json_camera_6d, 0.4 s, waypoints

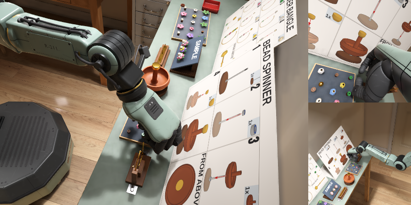R 5 91 618, -11 58 81, 81 52 -27, 4, tips 22 39 129, 24 72 131, 8 53 89, -14 48 80. Camera 598, 8 -60 -80
{"arm": {"position": [0.005, 0.091, 0.618], "rotation": [0.578, -0.625, 0.525, 0.809, 0.525, -0.266], "gripper": 0.004, "thumb": [0.022, 0.039, 0.129], "index": [0.024, 0.072, 0.131], "middle": [0.008, 0.053, 0.089], "ring": [-0.014, 0.048, 0.080]}}

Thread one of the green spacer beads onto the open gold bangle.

{"arm": {"position": [0.009, 0.104, 0.650], "rotation": [0.577, -0.626, 0.525, 0.810, 0.522, -0.268], "gripper": 0.004, "thumb": [0.022, 0.040, 0.129], "index": [0.024, 0.073, 0.131], "middle": [0.008, 0.053, 0.089], "ring": [-0.014, 0.048, 0.080]}}
